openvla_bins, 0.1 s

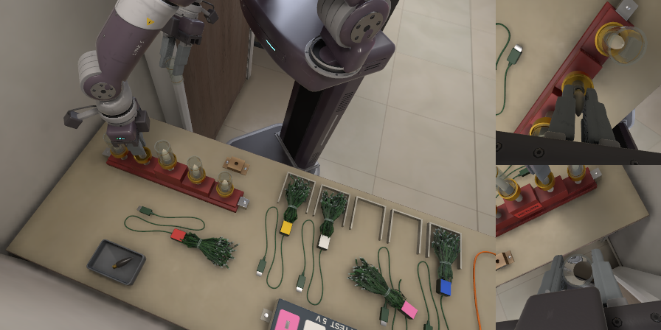R -188 -244 698, -35 78 52, -81 -53 24, 33. L -261 -44 673, -6 47 88, -10 -88 47, 14. Base. Camera 707, 6 -47 -88

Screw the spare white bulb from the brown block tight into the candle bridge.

128 128 128 128 128 128 79 128 129 130 127 129 131 28 128 128 128
